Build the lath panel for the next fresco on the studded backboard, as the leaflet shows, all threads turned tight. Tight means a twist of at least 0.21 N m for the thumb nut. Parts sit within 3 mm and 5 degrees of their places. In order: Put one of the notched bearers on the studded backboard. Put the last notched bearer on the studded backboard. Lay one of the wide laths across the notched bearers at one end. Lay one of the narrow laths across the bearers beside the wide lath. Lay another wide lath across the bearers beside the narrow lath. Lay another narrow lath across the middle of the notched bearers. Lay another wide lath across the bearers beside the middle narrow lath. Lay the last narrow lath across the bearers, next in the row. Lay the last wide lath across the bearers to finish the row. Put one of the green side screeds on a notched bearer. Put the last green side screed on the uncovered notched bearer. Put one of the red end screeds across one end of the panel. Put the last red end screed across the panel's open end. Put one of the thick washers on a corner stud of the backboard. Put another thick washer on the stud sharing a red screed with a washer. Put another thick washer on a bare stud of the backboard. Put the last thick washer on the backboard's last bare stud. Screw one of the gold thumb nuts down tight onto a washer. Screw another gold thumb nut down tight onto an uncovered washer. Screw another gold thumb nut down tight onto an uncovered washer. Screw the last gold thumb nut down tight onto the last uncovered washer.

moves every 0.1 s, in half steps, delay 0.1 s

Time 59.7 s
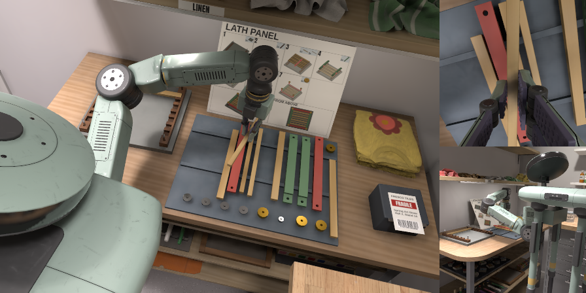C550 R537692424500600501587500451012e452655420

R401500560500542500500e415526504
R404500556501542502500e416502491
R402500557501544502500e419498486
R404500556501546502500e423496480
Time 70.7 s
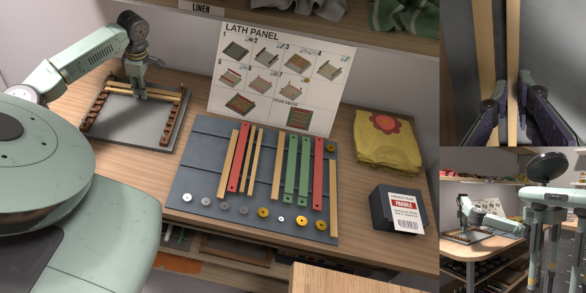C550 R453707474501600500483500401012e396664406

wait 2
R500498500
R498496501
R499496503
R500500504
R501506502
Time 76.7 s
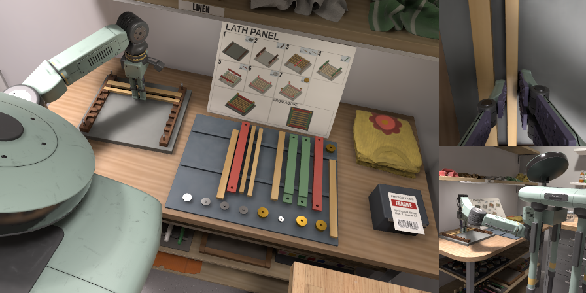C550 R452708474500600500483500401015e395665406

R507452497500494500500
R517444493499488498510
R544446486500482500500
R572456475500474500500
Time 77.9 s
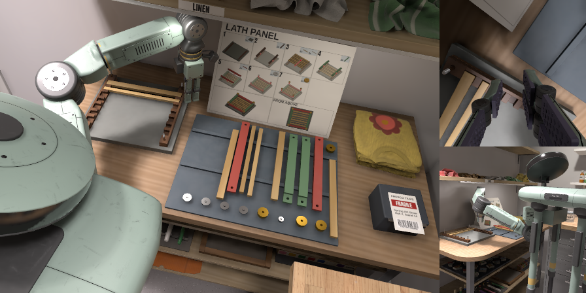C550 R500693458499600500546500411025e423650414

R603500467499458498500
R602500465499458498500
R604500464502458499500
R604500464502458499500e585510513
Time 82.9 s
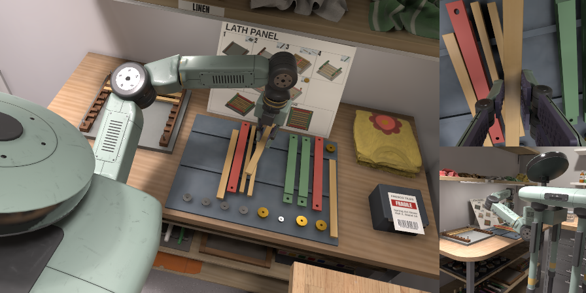C550 R546693421500600500589500454019e455651419

R403500548500538500500
R401502549501538502500
R403500548501540502500
R403500548499542503500e422530499
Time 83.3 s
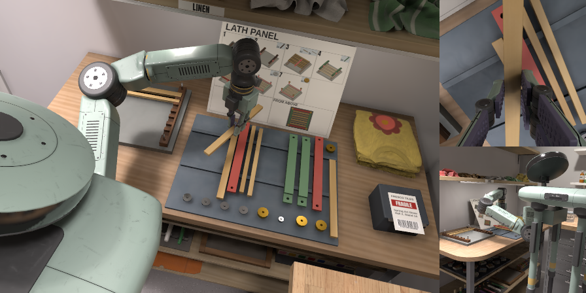C550 R525693431501600501572500431019e435656420

R401500549499542503500e424528494
R402502551501540502500e421504481
R405500548500540500500e426498476
R403498548500542500500e430508477
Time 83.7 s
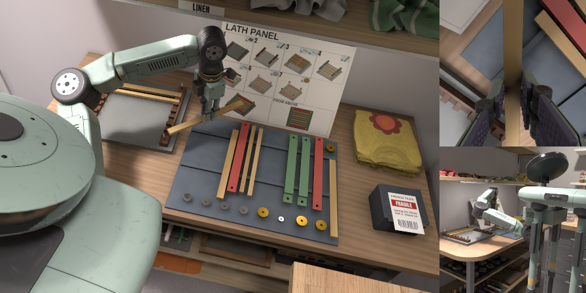C550 R506693440500600500551500414019e422659418

R403500548501540502500e434498471
R403500548501540502500e440496469
R403500548501540502500e446504473
R403502548500538500500e448496467
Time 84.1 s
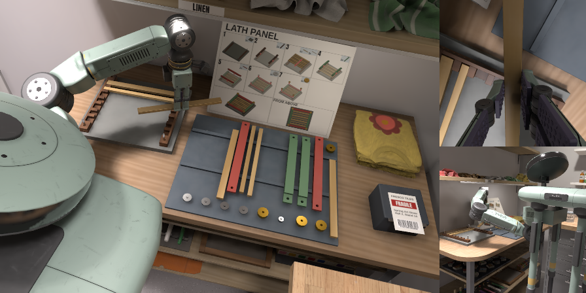C550 R485692450500600500523500403019e408659412

R401500549500536500500e453496470
R402500546501532502500e460508477
R412512545501528502500e467504477
R427524538501524502500e473496476
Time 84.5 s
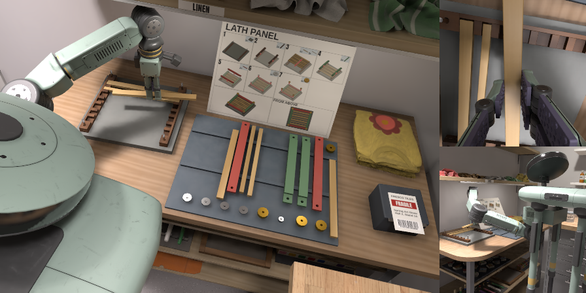C550 R464693461501600500497500400019e398660406

R448536526501516502500e478504483
R471544514500510500500
R490538506
R498526501
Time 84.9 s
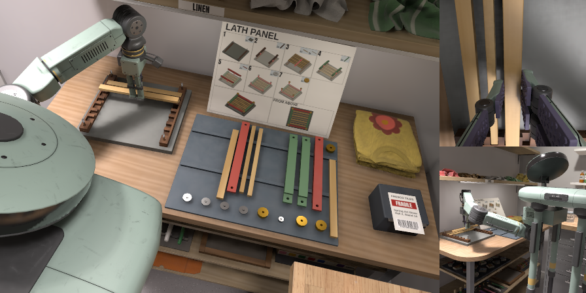C550 R452700467500600500484500401019e393662403

R502512499
hold
R500500500
hold
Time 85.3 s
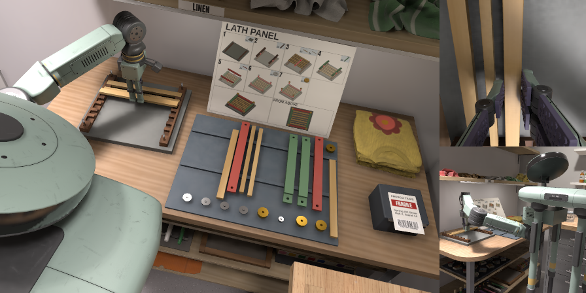C550 R452703467500600500483500401019e392663403

hold
R500502500
R500504500
R500508500
R500510500
R500512500
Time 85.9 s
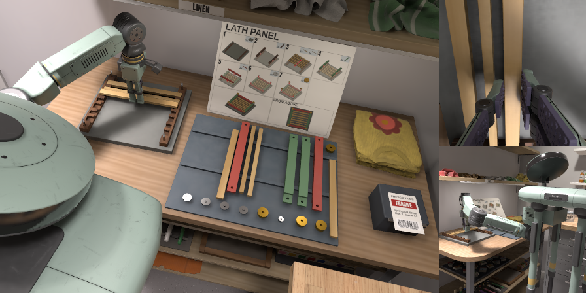C550 R452705467500600500483500401019e391664403

R500512500
R500512500
R500512500
R500510500
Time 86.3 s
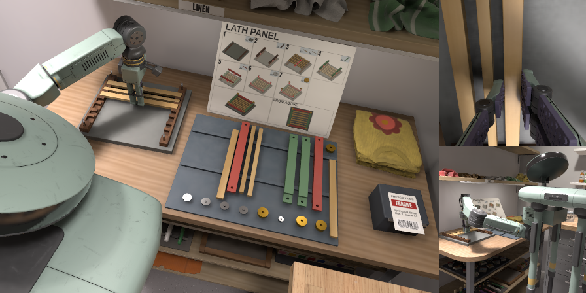C550 R452707467500600500483500401019e391665403

R500508500
hold
hold
R500500500
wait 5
R500500500500500500510
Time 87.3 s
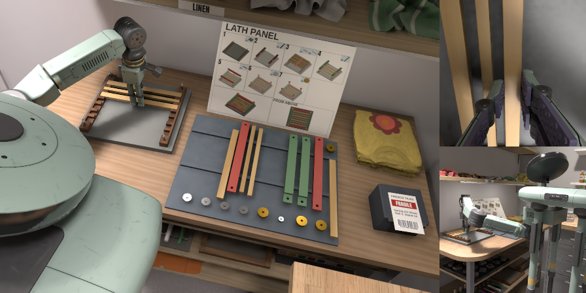C550 R452708467500600500483500401019e391665403

hold
hold
hold
hold
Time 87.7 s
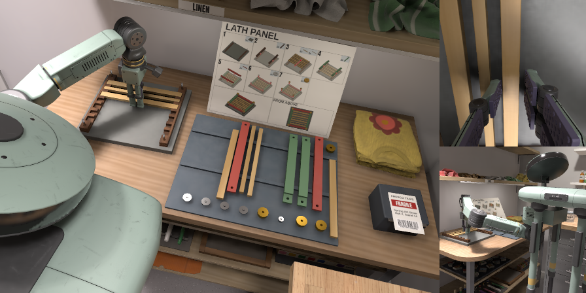C550 R452708467500600500483500401029e391665403

R500500500500500500493
hold
hold
hold
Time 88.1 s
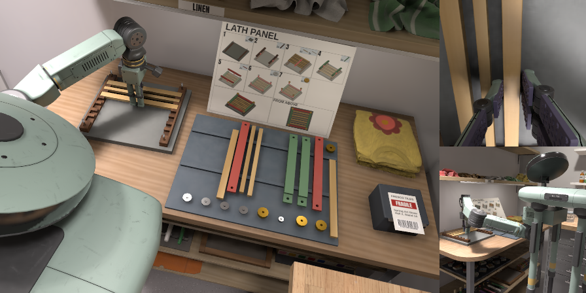C550 R452708467500600500483500401022e391665403

R500486500
R502468499500498500500
R510448498502492499500
R523440493500486500497
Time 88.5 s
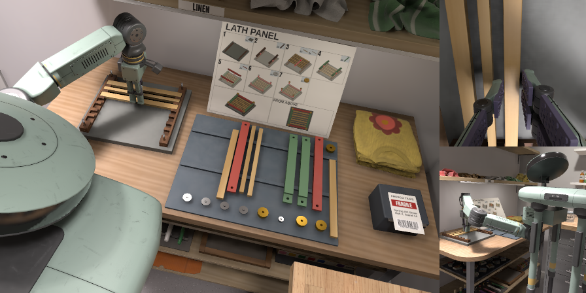C550 R452703467500600500485500401022e392664403

R550446484500476500500
R579460476500466500500
R598478471500460500500
R606494468500456500500
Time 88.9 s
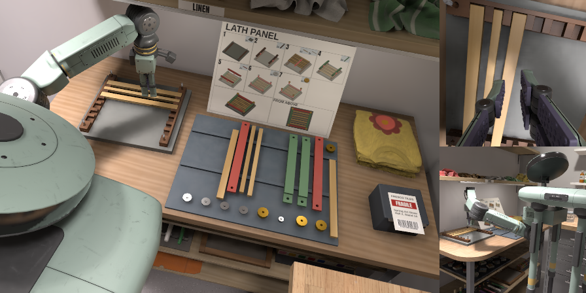C550 R465693463500600500505500400019e398656405

R609500466500454500500
R609500466500452500500
R609500466499448498500e568488528
R608500469499448498500e569502532
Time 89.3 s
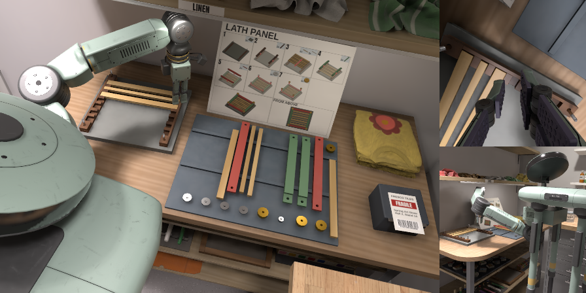C550 R491693455500600500543500410019e415650411

R608500469499448498500e575496525
R606500468500448500500e579500524
R609500466502448499500e583508524
R607500467502450499500e587500516
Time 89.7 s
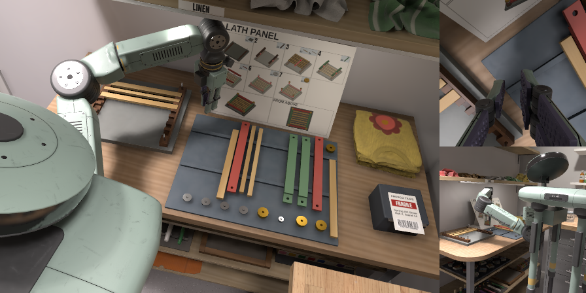C550 R515693448500600500574500432019e432651417

R607500467500452500500
R609498466499452498500e594500507
R604502468501456497500e592516508
R593504473502464499500e584512500
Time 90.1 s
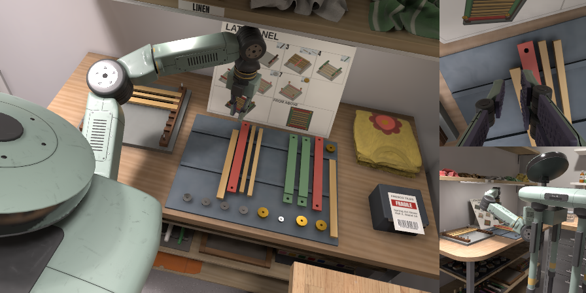C550 R535692442500600500591500458019e447650418

R579506476500472500500
R562508481501478497500
R542514487501484497500
R524514495500490500500
